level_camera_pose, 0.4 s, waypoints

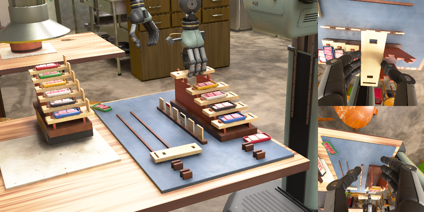R -77 383 1770, 15 96 -22, 80 1 60, 47, tips 0 -33 145, 23 32 146, 0 31 146, -23 32 147. L 95 421 1469, 0 100 0, -40 0 92, 45, tips 0 32 144, 23 -30 146, 0 -30 147, -23 -30 146. Base. Camera 616, -2 35 94, 100 5 0
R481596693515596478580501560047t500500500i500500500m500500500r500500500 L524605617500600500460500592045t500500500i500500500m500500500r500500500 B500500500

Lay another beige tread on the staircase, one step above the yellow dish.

R481596692515597479580501560047t500499500 L531608634500600499460501592030t500478494i500512497m500513497r500511497 B499500500
